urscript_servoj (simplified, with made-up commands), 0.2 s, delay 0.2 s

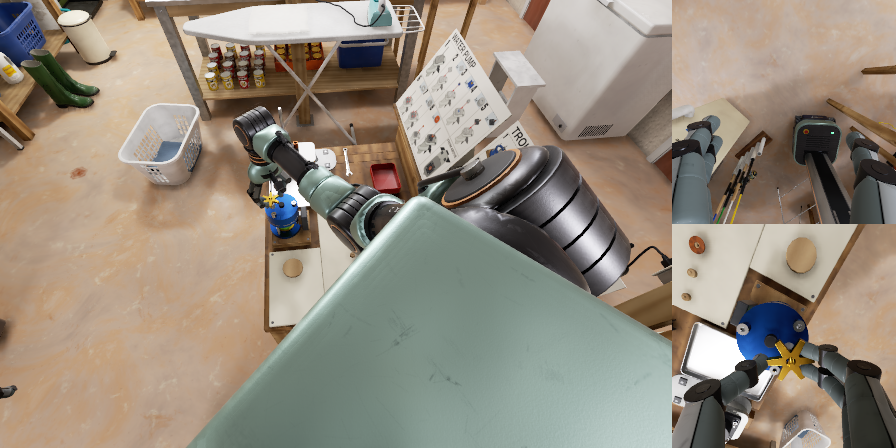R joints 31 14 65 13 -96 -82, 574 -348 994, 0 1 -100, 24 97 1, 31, tips 0 -24 145, 12 24 147, -12 24 146. L joints 29 15 84 14 -114 88, 552 337 1086, 0 0 -100, 0 -100 0, 126, tips 0 75 145, 12 -74 147, -12 -74 147. Torso joints 926. Base. Head -50 57. Camera 100 -54 1674, 35 -42 -84, -76 -64 0
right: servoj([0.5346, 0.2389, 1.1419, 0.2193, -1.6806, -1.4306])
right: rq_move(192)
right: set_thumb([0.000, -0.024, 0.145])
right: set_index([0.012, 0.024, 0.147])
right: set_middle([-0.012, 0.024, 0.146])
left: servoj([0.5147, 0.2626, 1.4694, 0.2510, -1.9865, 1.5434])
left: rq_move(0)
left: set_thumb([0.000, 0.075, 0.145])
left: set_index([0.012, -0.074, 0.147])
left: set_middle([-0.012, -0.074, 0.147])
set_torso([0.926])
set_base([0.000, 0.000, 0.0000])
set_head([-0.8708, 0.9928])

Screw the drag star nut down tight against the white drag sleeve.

right: servoj([0.5332, 0.2351, 1.1158, 0.2156, -1.6525, -1.4348])
right: rq_move(221)
right: set_thumb([0.000, -0.009, 0.140])
right: set_index([0.012, 0.011, 0.143])
right: set_middle([-0.012, 0.012, 0.144])
set_base([0.000, 0.000, 0.0003])
